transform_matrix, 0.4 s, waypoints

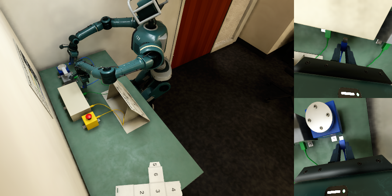R 677 -83 73, 32 18 -93, 46 -89 -1, 16. L 535 187 69, 6 3 -100, 45 -89 1, 16. Base. Camera 217 1129 1089, -11 -61 -79, -99 11 6
right matrix: 0.826 0.460 0.324 0.677 0.424 -0.888 0.180 -0.083 0.371 -0.011 -0.929 0.073; gripper: 0.016
left matrix: 0.889 0.454 0.065 0.535 0.453 -0.891 0.025 0.187 0.069 0.007 -0.998 0.069; gripper: 0.016
base: 0.000 0.000 0.000

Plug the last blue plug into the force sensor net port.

right matrix: 0.827 0.460 0.324 0.677 0.423 -0.888 0.180 -0.083 0.371 -0.012 -0.929 0.073; gripper: 0.000
left matrix: 0.889 0.454 0.066 0.549 0.453 -0.891 0.026 0.163 0.071 0.007 -0.997 0.056; gripper: 0.000
